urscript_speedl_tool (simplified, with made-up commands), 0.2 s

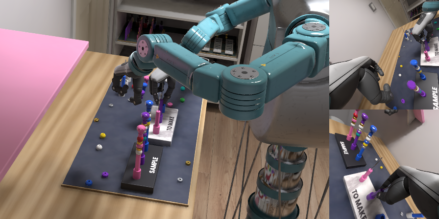R 72 830 1536, 2 100 -1, -94 1 -34, 0, tips 16 35 124, 16 55 125, 7 44 65. L -30 703 1284, 0 100 0, 68 0 -73, 16, tips 17 -25 106, 17 -69 107, 6 -44 74. Base. Camera 939, 5 49 87, 99 -10 0

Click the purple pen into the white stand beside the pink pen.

right: speedl(in_tool([-0.007, 0.001, 0.015, 0.00, 0.00, 0.00]), a=5)
right: rq_move(255)
right: set_thumb([0.000, 0.000, 0.000])
right: set_index([-0.002, -0.007, -0.001])
right: set_middle([0.000, 0.001, -0.007])
left: speedl(in_tool([0.000, 0.000, 0.000, 0.00, 0.00, 0.00]), a=5)
left: rq_move(212)
left: set_thumb([0.000, 0.000, 0.000])
left: set_index([0.000, 0.000, 0.000])
left: set_middle([0.000, 0.000, 0.000])
set_base([0.000, 0.000, 0.00])
